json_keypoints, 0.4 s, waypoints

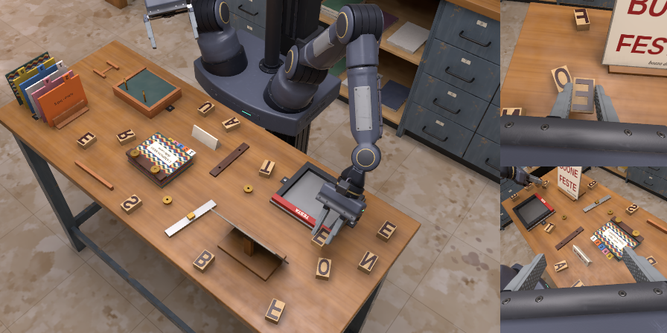R 328 -74 294, 41 66 -63, 80 -59 -10, 110. L 463 553 79, 70 1 -72, 1 -100 0, 31. Base. Camera 1085 835 1143, -49 -41 -77, -64 77 0
{"right": {"points": [279.4, -152.8, 369.8, 276.3, -35.5, 300.1, 380.5, -112.2, 287.6]}, "left": {"points": [379.7, 551.2, 164.7, 463.7, 527.3, 78.5, 463.1, 577.9, 78.8]}, "base": [0.0, 0.0, 0.000]}

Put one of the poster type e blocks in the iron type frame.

{"right": {"points": [279.2, -153.0, 369.7, 276.3, -35.6, 300.1, 380.5, -112.4, 287.7]}, "left": {"points": [301.5, 510.6, 162.0, 385.5, 491.3, 76.1, 384.9, 532.0, 76.0]}, "base": [0.4, 0.8, -0.001]}
